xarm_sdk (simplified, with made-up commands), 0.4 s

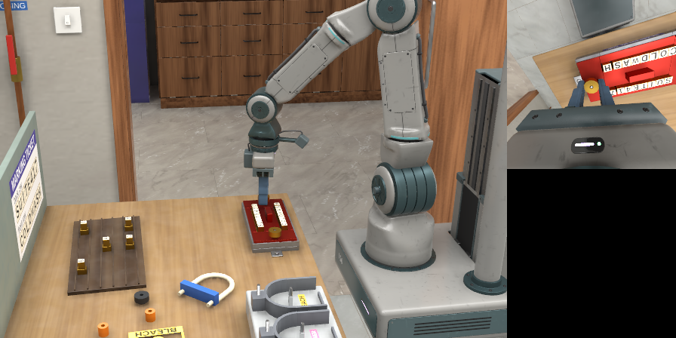R 340 -155 42, 1 0 -100, 20 98 0, 25. Base. Camera 578 1313 737, -13 -91 -39, -99 14 0
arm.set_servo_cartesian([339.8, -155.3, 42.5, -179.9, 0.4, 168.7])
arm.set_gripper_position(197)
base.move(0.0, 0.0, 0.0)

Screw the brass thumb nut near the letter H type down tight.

arm.set_servo_cartesian([339.0, -156.0, 43.4, -179.9, -0.1, 168.6])
arm.set_gripper_position(274)
